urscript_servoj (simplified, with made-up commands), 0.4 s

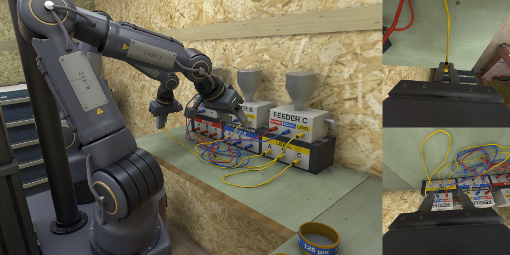R joints 72 -41 72 124 35 32 -22, 425 -146 956, 64 0 -76, -1 100 0, 59. L joints -38 28 -44 105 -32 57 106, 438 313 846, 0 42 -91, -100 0 0, 12. Torso joints 369. Base. Camera -126 -678 1180, 56 77 -30, 80 -60 -5
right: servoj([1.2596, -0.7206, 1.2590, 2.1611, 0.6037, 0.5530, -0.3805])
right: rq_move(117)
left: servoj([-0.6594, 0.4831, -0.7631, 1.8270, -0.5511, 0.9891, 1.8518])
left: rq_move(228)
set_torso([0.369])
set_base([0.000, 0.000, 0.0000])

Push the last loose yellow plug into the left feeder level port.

right: servoj([1.2613, -0.7200, 1.2605, 2.1605, 0.6039, 0.5525, -0.3807])
left: servoj([-0.7394, 0.3398, -0.7085, 1.8335, -0.6442, 1.0324, 1.6222])
left: rq_move(255)
set_base([0.000, 0.000, -0.0002])
